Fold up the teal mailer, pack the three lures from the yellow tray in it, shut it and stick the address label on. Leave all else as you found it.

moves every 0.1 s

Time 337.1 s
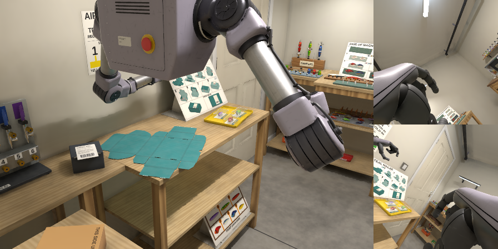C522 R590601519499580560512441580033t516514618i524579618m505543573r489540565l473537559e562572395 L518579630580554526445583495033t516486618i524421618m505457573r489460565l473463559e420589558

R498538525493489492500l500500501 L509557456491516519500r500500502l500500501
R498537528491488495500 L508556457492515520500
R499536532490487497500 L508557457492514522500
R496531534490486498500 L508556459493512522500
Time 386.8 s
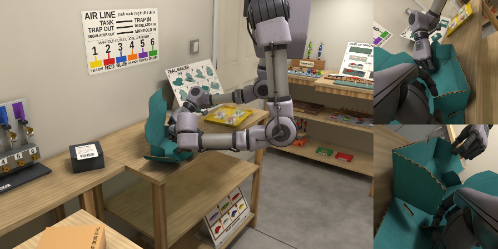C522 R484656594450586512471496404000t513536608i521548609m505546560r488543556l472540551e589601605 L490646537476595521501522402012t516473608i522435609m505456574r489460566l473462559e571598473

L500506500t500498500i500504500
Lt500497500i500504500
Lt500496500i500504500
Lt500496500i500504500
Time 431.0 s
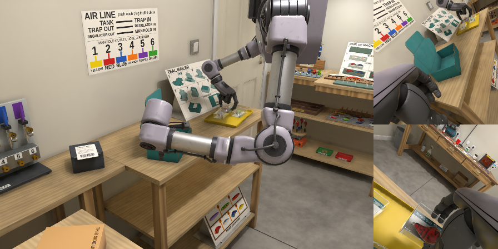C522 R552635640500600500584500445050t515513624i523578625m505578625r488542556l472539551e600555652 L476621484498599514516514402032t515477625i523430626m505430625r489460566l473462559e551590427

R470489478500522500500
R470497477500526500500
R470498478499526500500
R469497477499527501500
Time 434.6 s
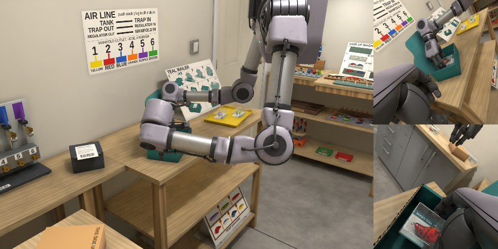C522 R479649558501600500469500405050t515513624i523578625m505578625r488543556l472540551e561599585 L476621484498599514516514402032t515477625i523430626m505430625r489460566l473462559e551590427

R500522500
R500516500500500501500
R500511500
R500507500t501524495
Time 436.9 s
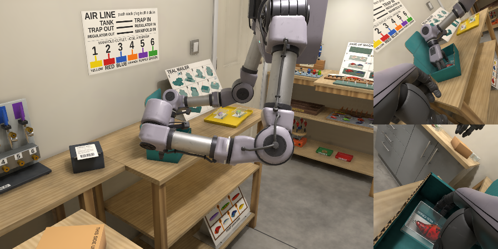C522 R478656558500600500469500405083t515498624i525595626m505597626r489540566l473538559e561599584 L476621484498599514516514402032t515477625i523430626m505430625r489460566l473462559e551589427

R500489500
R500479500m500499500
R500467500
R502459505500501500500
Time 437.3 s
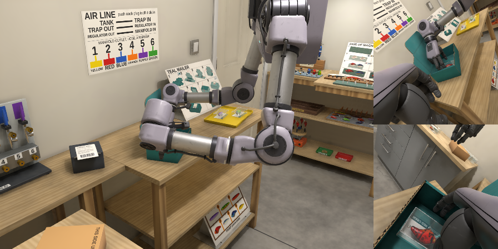C522 R479648558500600500469500405083t515498624i525595626m505596625r489540566l473538560e561599585 L476621484498599514516514402032t515477625i523430626m505430625r489460566l473462559e551589427

R505458514500503499500
R510465526500506499500
R515480538500509500500
R520491547500510500500
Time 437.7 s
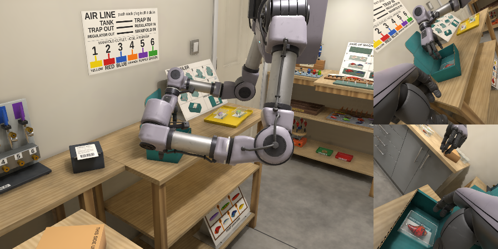C522 R482633567499600500461500408083t515498624i525595626m505596625r489540566l473538560e566599595 L476621483498599514516514402032t515477625i523430626m505430625r489460566l473462559e551589427

R521495551500511499500
R520495550500511499500
R520495550500511500500
R521496549500508500500
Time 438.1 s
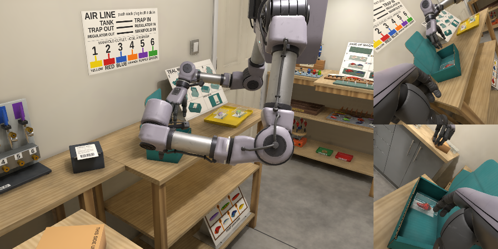C522 R492631589500600500447500415083t515498624i525595626m505596626r489540566l473538560e579592617 L476621484498599514516514402032t515477625i523430626m505430625r489460566l473462559e551589427

R522497548500503500500
R523500545500494500500
R524502539500483500500
R524503534500477500500
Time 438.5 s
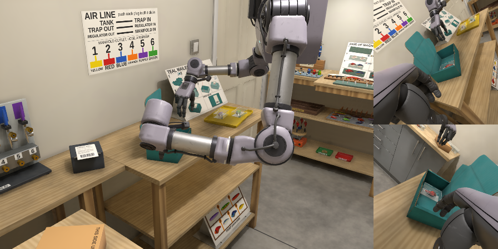C522 R502630607500600500454500411083t515498624i525595626m505596626r489540566l473538560e588580634 L476621484498599514516514402032t515477625i523430626m505430625r489460566l473462559e551589427

R524504532500474500500
R524504531500474499500
R523504530501475499500
R523504530501475500500
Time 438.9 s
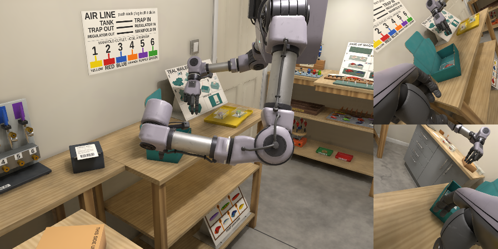C522 R512632620500600500490500400083t515498624i525595626m505596626r489540566l473538560e588574641 L476621484498599514516514402032t515477625i523430626m505430625r489460566l473462559e551589427

R523503530500474500500
R523503531500474499500
R522504531501475499500
R523504531501474499500
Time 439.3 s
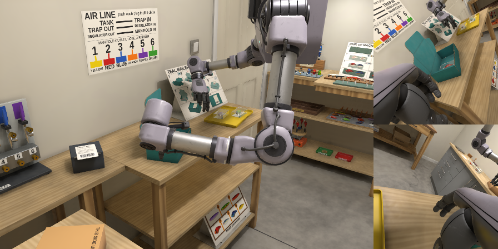C522 R522633633499600499527500404083t515498624i525595626m505596626r489540566l473538560e587570644 L476621484498599514516514402032t515477625i523430626m505430625r489460566l473462559e551589427

R524504531501474499500
R524504530501474499500
R523504530501475499500
R523504531501474499500
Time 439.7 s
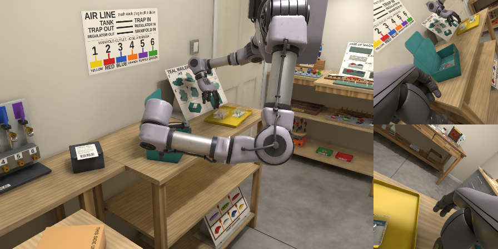C522 R532635646499600499561500421083t515498624i525595626m505596626r489540566l473538560e586566647 L476621484498599514516514402032t515477625i523430626m505430625r489460566l473462559e551589427

R524503531501474499500
R525506532501476499500
R527512536501479500500
R525516534501486500500
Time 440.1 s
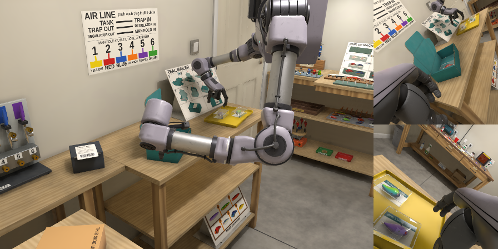C522 R543637660500600499584500446083t515498624i525595626m505596626r489540566l473538560e589562650 L476621484498599514516514402032t515477625i523430626m505430625r489460566l473462559e551589427

R521516528501493500500
R514512517
R506505507
hold
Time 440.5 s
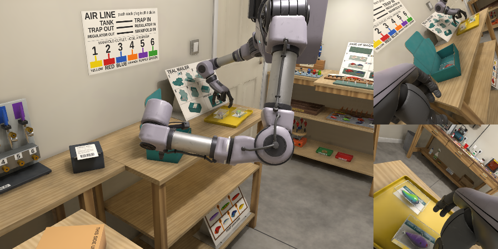C522 R549642668500600500588500452083t515498624i525595626m505596626r489540566l473538560e590561651 L476621484498599514516514402032t515477625i523430626m505430625r489460566l473462559e551589427

hold
hold
R500511500t500504500i500497500m500497500
R501522500t500507500i499494500m500493500
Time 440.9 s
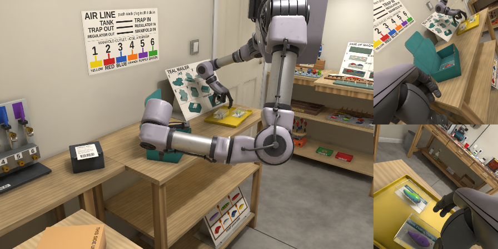C522 R549645668500600500587500452079t515500624i525594626m505594625r489540566l473538560e589562650 L476621484498599514516514402032t515477625i523430626m505430625r489460566l473462559e551589427

R501525499t500510500i499491500m500490500
R500522500t500511500i499490500m500489500
R500518500t500511500i499490500m500489500
R500514499t500511500i499489500m500489500
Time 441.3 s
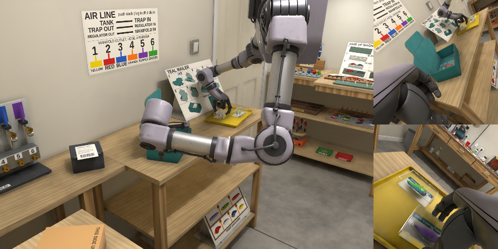C522 R549654668500600500587500452054t515512624i524581626m505581626r489540566l473538560e586568646 L476621484498599514516514402032t515477625i523430626m505430625r489460566l473462559e551590427

R500510500t500510500i499489500m500489500
R500506500t500502500i500499500m500498500
R500504500t501512499i500497499m500496498r500500498l500500498
Rt502522497i500493499m500492497r500500497
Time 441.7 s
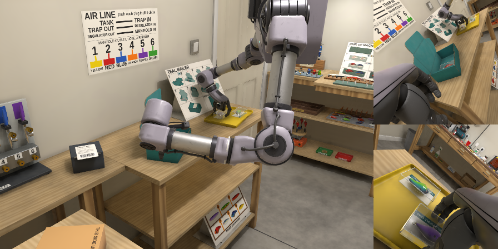C522 R549656668500600500588500452052t515512625i523579625m505579625r489540565l473538559e585570645 L476621484498599514516514402032t515477625i523430626m505430625r489460566l473462559e551589427

Rt502524496i499490499m500490497l500500497
Rt502525495i499488498m500488497r500500497
Rm500487497r500500497l500500498
Rl500500498
R500499499t502524496r500501497l500500498
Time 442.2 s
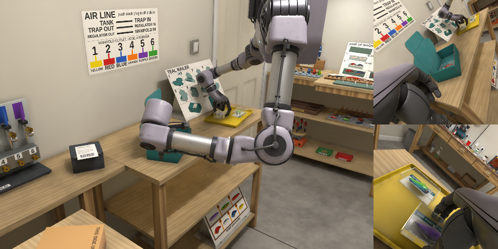C522 R549656668500600500588500452050t515513624i523579625m505579625r489540560l473538556e585570645 L476621484498599514516514402032t515477625i523430626m505430625r489460566l473462559e551590427

R500493499
R500483499r500501497l500501498
R498470498
R494462493
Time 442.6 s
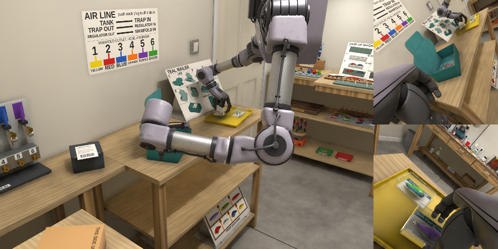C522 R549649667500600501587501452050t515513624i523579625m505579625r488541557l473538553e588566648 L476621484498599514516514402032t515477625i523430626m505430625r489460566l473462559e551589427

R486460483499504500500r500501499l500501498
R480464473499509499500
R476477468499516499500
R475489467499523500500
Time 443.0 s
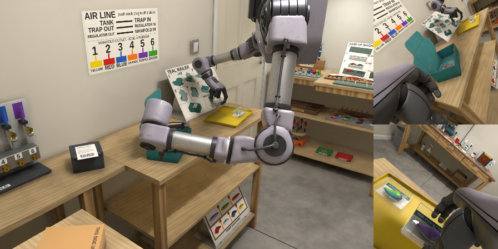C522 R541635658500600501581500441050t515513624i523579625m505579625r488542556l472539551e589561651 L476621484498599514516514402032t515477625i523430626m505430625r489460566l473462559e551589427

R475496467499527500500
R475498466500527500500
R474498466500527500500
R474497466499527501500
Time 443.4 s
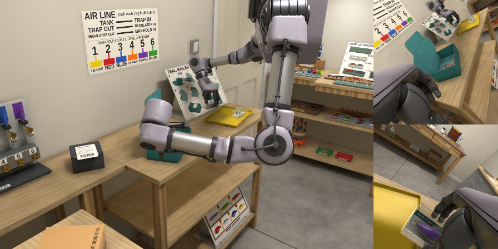C522 R530633644501600501552500415050t515513624i523579625m505579625r488542556l472539551e587566647 L476621484498599514516514402032t515477625i523430626m505430625r489460566l473462559e551590427

R474497467499527501500
R474498466500528501500
R474498466500528501500
R474497466499527501500
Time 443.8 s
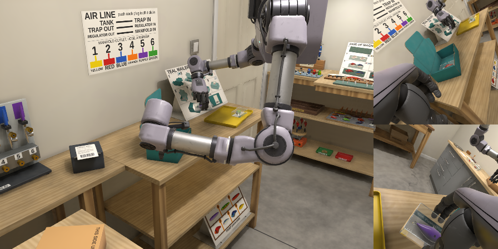C522 R519632630500600501515501401050t515513624i523579625m505579625r488542556l472539551e587571644 L476621484498599514516514402032t515477625i523430626m505430625r489460566l473462559e551590427

R475497467499526501500
R475498467500527501500
R475498466500527501500
R474498466499527501500
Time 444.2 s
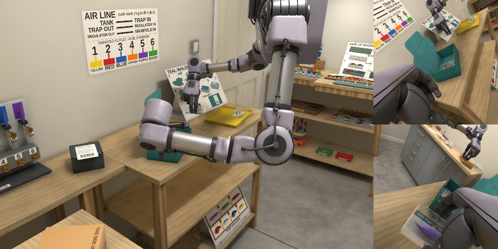C522 R508631616501600501476501403050t515513624i523579625m505579625r488542556l472539551e588576639 L476621484498599514516514402032t515477625i523430626m505430625r489460566l473462559e551590427

R473497466499527501500
R473498464500525501500
R473501459t503525496r500501499l500501499
R472504454500502501500
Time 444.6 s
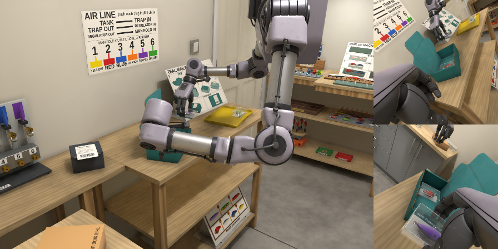C522 R497631600500600500447500415050t515513624i523579625m505579625r488542556l472540551e585585629 L477621484498599514516514402032t515477625i523430626m505430625r489460566l473462559e551590427

R472506452500490500500
R475507453500484500500
R479506460500484500500
R485504470500487500500
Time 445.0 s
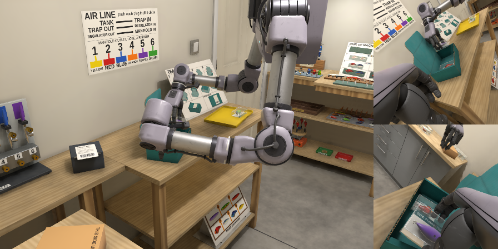C522 R486634581500600500463500407050t515513624i523579625m505578625r488543555l472540550e570595608 L476621483498599514516514402032t515477625i523430626m505430625r489460566l473462559e551590427

R492502484500492500500
hold
R500500500
hold
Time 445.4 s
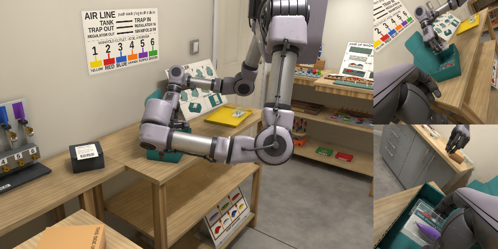C522 R484634577500600500470500405050t515513624i523579625m505578625r488543555l472540550e565596603 L476621484498599514516514402032t515477625i523430626m505430625r489460566l473462559e551590427

R500501500
R499509497
R498518494
R499525494
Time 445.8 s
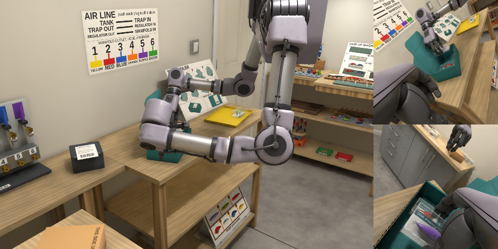C522 R483638576500600500469500405050t515513624i523579625m505578625r488543555l472540550e565597601 L476621484498599514516514402032t515477625i523430626m505430625r489460566l473462559e551590427

R500530497
R500531500
R500528500
R500523500
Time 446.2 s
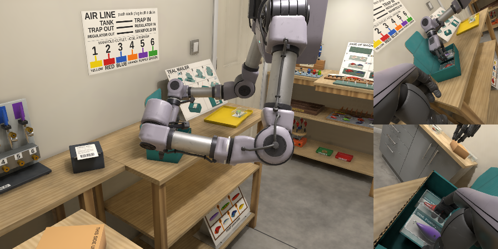C522 R483650575501600500469500405050t515513624i523579625m505578625r488543555l472540550e565598599 L476621484498599514516514402032t515477625i523430626m505430625r489460566l473462559e551590427

R500517500
R500511500
R500507500
R500504500
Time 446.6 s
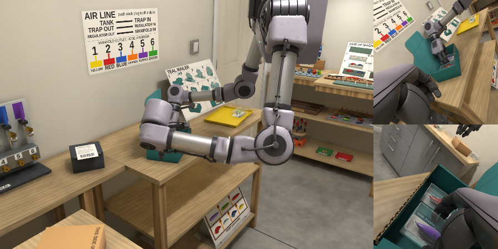C522 R484656575500600500469500405050t515513624i523579625m505578625r488543555l472540550e565598598 L476621484498599514516514402032t515477625i523430626m505430625r489460566l473462559e551589427

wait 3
Rt500513498i500494499m500494499
Rt501500500i500499500m500499500
Rt500499500i500501500m500501500
hold
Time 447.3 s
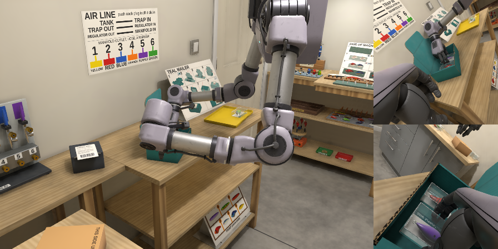C522 R483656575500600500469500405054t516511624i523580625m505580625r488543555l472540550e565598597 L476621484498599514516514402032t515477625i523430626m505430625r489460566l473462559e551590427

Rt499500500i500501500m500501500
Rt500499500i500501500m500501500
Rt500496500i500505500m500505500r500500501
Rt500492500i501508500m500510500r500498505l500499504
Rt500491500i501510500m500512500r500499505
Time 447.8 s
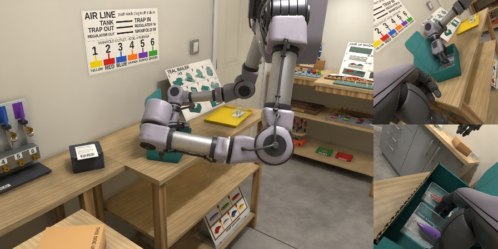C522 R483656575500600500469500405066t515505624i524587625m505587625r488542558l472540552e565598598 L476621484498599514516514402032t515477625i523430626m505430625r489460566l473462559e551590427

Rt500491500i501511500m500511500r500499505l500499504
Rt500494500r500499505l500499504
Rr500499505l500499504
Rt500498500r500499504l500499504
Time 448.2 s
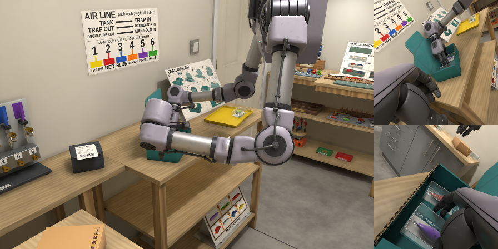C522 R483656575500600500469500405082t515499625i525596625m505596625r489541565l473538558e565598598 L476621484498599514516514402032t515477625i523430626m505430625r489460566l473462559e551589427

Rt500498500
R500496499
R499489497
R499479496
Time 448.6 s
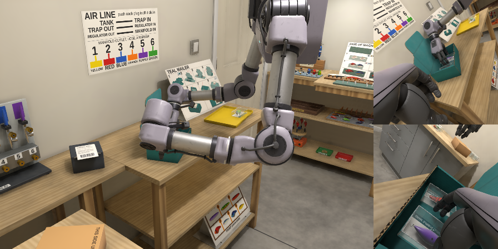C522 R483653574500600500469500405084t515497625i525596625m505596625r489540566l473538559e565598597 L476621484498599514516514402032t515477625i523430626m505430625r489460566l473462559e551589427

R499467495t500501500
R501459501500502500500
R505457511500506500500
R513464525500510500500
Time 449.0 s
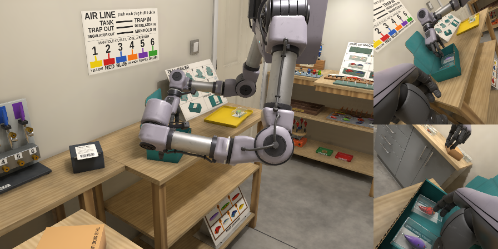C522 R485636577499600501464500407083t515498625i525596625m505596625r489540566l473538559e567597601 L476621483498599514516514402032t515477625i523430626m505430625r489460566l473462559e551589427

R520476539500514500500
R524489546499516499500
R526493549499515499500
R528495546500507500500
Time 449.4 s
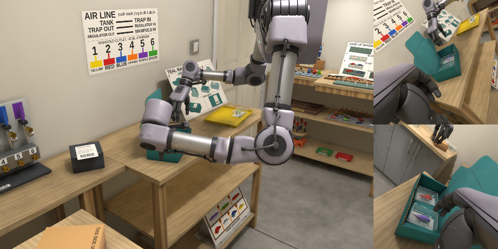C522 R495631595500600500446500416083t515498625i525596625m505596625r489540566l473538559e581589622 L476621484498599514516514402032t515477625i523430626m505430625r489460566l473462559e551589427

R533498544500495500500
R537501542500485500500
R538503541500478500500
R539504539500475500500
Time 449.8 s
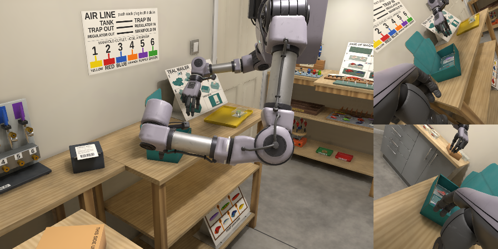C522 R511631613500600500467500406083t515498625i525596625m505596625r489540566l473538559e592575639 L476621484498599514516514402032t515477625i523430626m505430625r489460566l473462559e551589427

R540505539500474499500
R539505538500474499500
R539504538500474500500
R539504538501474500500
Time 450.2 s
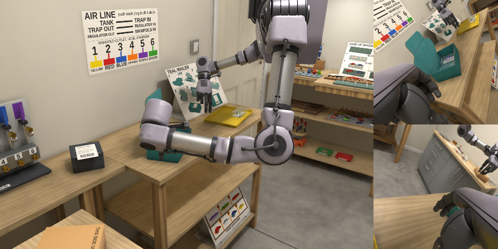C522 R528632628499600500504500400083t515498625i525596625m505596625r489540566l473538559e597563648 L476621484498599514516514402032t515477625i523430626m505430625r489460566l473462559e551589427

R540504538501474499500
R540504538500474499500
R539503538500475499500
R540503539501474499500
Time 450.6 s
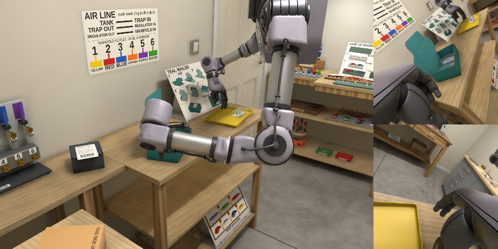C522 R545634644500600499541500409083t515498625i525596625m505596625r489540566l473538559e599551654 L476621484498599514516514402032t515477625i523430626m505430625r489460566l473462559e551589427

R539504538501474500500
R540504538501474500500
R539504537501475499500
R540506539500476499500
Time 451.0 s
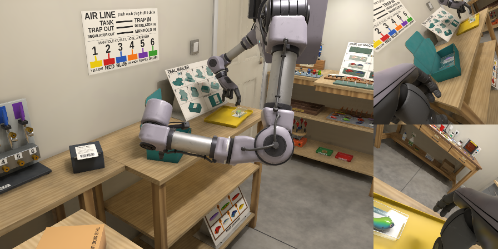C522 R562636660500600500572500430083t515498625i525596625m505596625r489540566l473538559e599539659 L476621484498599514516514402032t515477625i523430626m505430625r489460566l473462559e551589427

R538511537500481499500
R533515532501488500500
R526516524501494500500
R516512515
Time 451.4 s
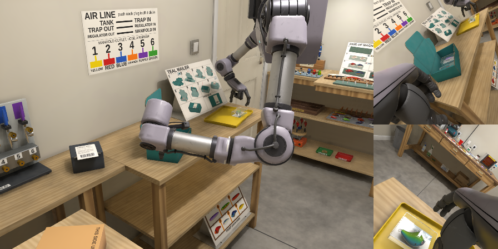C522 R575642673500600500582500443083t515498625i525596625m505596625r489540566l473538559e600538659 L476621484498599514516514402032t515477625i523430626m505430625r489460566l473462559e551589427

R507506506
hold
hold
hold
R500511501t500503500i500496500m500496500
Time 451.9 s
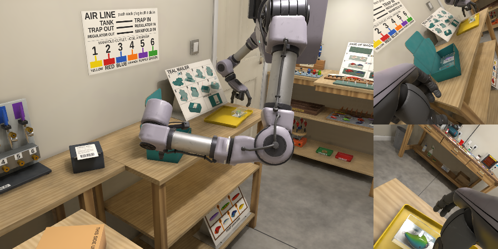C522 R576642673500600500582500442083t515498625i525596625m505596625r489540566l473538559e601540658 L476621484498599514516514402032t515477625i523430626m505430625r489460566l473462559e551589427

R501521502t500506500i499492500m500493500
R500525500t500509500i499490500m500490500
R500523500t500510500i499489500m500489500
R499519500t500511500i499489500m500489500
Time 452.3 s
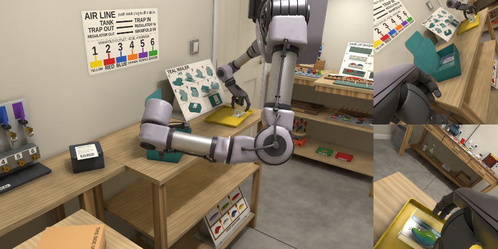C522 R576651674500600500582500442064t515507625i524585625m505586625r489540566l473538559e602553653 L476621484498599514516514402032t515477625i523430626m505430625r489460566l473462559e551590427

R500514500t500510500i499489500m500489500
R500509500t500510500i499489500m500489500
R500506500t500502500i500499500m500499500
Rt501513499i500497500m500497499r500500498l500500498
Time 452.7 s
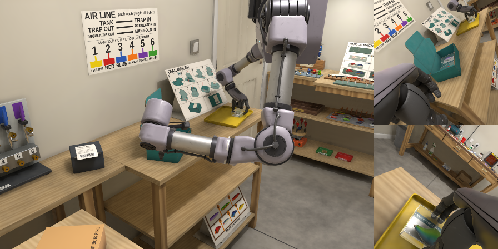C522 R576656674500600500582500442052t515510625i523577626m505577626r489540566l473538559e601557650 L476621484498599514516514402032t515477625i523430626m505430625r489460566l473462559e551589427

Rt502522497i500493499m500494498r500500497
Rt502524496i499490498m500491497l500500497
Rt502525496i499487498m500487497r500500497
Ri499486498r500500497l500500498
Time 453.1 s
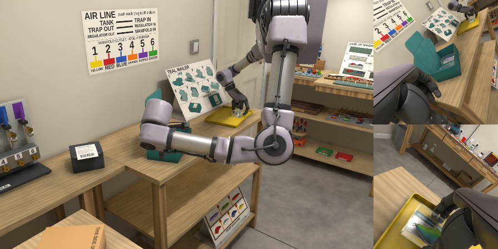C522 R576656674500600500582500442050t515513625i523578625m505578625r489540562l473538556e600557650 L476621484498599514516514402032t515477625i523430626m505430625r489460566l473462559e551590427

Rl500500498
R500499499i499487498r500500497l500500498
R500493500
R499484500r500501497l500501498
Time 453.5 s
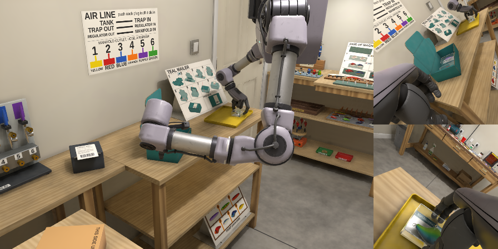C522 R576654674500600500582500442050t515513625i523578625m505578625r489540559l473538554e601556651 L476621483498599514516514402032t515477625i523430626m505430625r489460566l473462559e551590427

R497471499
R493462494500501500500
R484459485500503500500m500488497r500501499l500501498
R475463476499507500500
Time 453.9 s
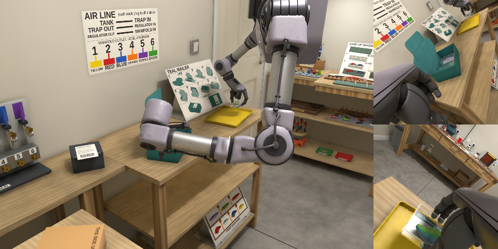C522 R571639670500600502580501440050t515513625i523578625m505578625r488542557l472539552e600538659 L476621484498599514516514402032t515477625i523430626m505430625r489460566l473462559e551589427

R468477467498514500500
R463489463499521500500
R460496460499525500500
R459497460499526500500
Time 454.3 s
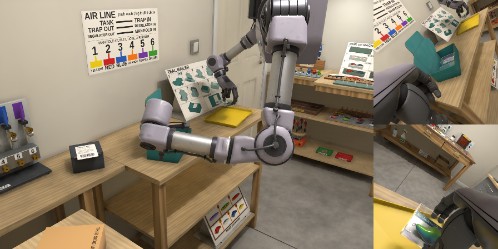C522 R555634654501600501558500419050t515513625i523578625m505578625r488542556l472540551e598539659 L476621484498599514516514402032t515477625i523430626m505430625r489460566l473462559e551590427

R460497461499526501500
R461497462500526501500
R459497461500526501500
R459498460499526501500
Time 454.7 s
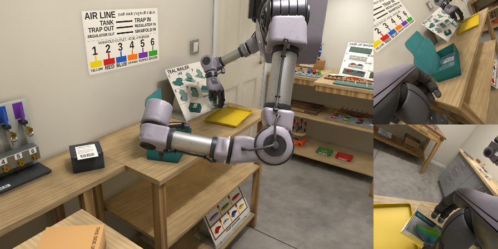C522 R538633638500600501524501403050t515513625i523578625m505578625r488542556l472540551e599551654 L476621484498599514516514402032t515477625i523430626m505430625r489460566l473462559e551590427

R459498460499526500500
R461498462500525500500
R460497461500526501500
R460497461500526501500
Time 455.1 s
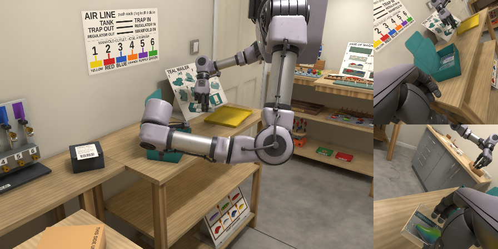C522 R521632622501600500487500401050t515513625i523578625m505578625r488542556l472540551e597564647 L476621484498599514516514402032t515477625i523430626m505430625r489460566l473462559e551590427

R461497462500525501500
R460497461500525501500
R461497461500525501500
R462498461499523501500
